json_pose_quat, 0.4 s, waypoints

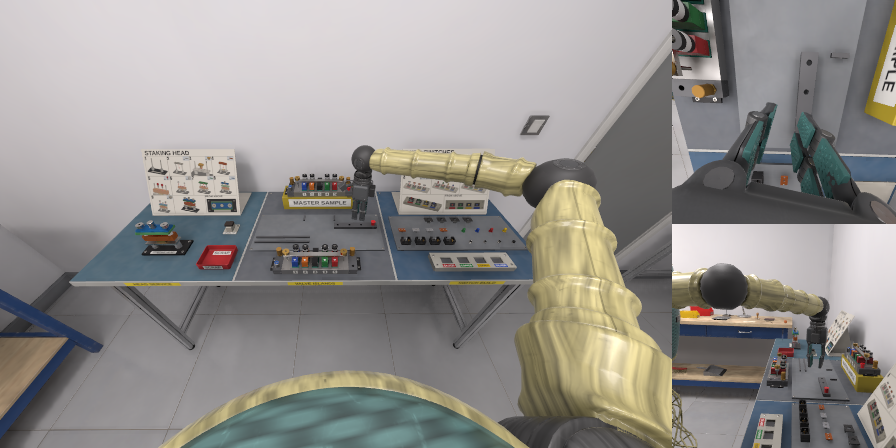R 804 -224 115, 1 1 -100, 91 -40 1, 30. Head -10 42. Camera 132 -15 683, 73 -12 -67, -17 -99 0
{"arm": {"position": [0.804, -0.224, 0.115], "rotation": [0.000, 0.838, 0.546, 0.005], "gripper": 0.030}, "head": [-0.169, 0.733]}

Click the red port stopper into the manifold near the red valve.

{"arm": {"position": [0.833, -0.296, 0.072], "rotation": [0.003, 0.882, 0.471, 0.004]}}
